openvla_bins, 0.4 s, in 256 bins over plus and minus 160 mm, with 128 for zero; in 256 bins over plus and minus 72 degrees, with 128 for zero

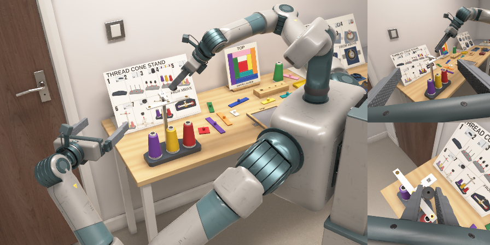R -39 -150 1587, -57 55 61, 36 -51 78, 28. L -238 7 1209, 32 -43 84, 94 9 -32, 128. Base. Camera 1019, -6 -85 -52

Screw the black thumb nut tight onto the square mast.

109 127 135 128 128 128 1 128 128 128 128 128 128 255 128 128 128
